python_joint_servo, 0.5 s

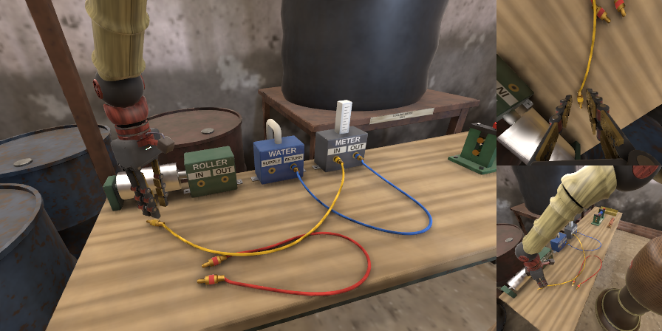R joints -30 55 25 57 0 42 -24, 662 364 913, 1 0 -100, -81 59 -1, 31. Torso joints 419. Base. Camera 133 233 1260, 87 -17 -47, -22 -97 -7
arm.servo_j([-0.523, 0.963, 0.443, 0.998, -0.006, 0.726, -0.418])
arm.gripper.move(0.031)
torso.move(0.419)
base.move(0.000, 0.000, 0.000)

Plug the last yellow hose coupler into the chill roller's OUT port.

arm.servo_j([-0.528, 0.976, 0.442, 0.989, 0.001, 0.719, -0.414])
